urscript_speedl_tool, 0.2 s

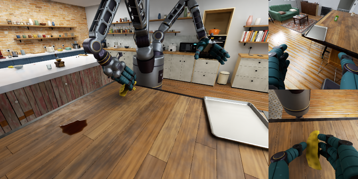R -58 327 826, 46 78 43, 78 -12 -61, 45, tips 0 -41 231, 37 29 233, 0 33 234, -37 41 235. L 650 208 1074, -10 49 -86, -99 -8 7, 202, tips 0 120 232, 37 -117 234, 0 -117 234, -37 -117 234. Camera 1507, -1 42 91, 100 2 0

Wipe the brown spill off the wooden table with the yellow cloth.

speedl(in_tool([-0.092, 0.030, -0.110, -0.47, -0.13, 0.51]), a=5) # right
rq_move(216) # right
set_thumb([0.000, 0.000, 0.000]) # right
set_index([0.000, 0.000, 0.000]) # right
set_middle([0.000, 0.000, 0.000]) # right
set_ring([0.000, 0.000, 0.000]) # right
speedl(in_tool([0.002, 0.002, 0.005, 0.00, 0.00, 0.00]), a=5) # left
rq_move(0) # left
set_thumb([0.000, 0.000, 0.000]) # left
set_index([0.000, 0.000, 0.000]) # left
set_middle([0.000, 0.000, 0.000]) # left
set_ring([0.000, 0.000, 0.000]) # left
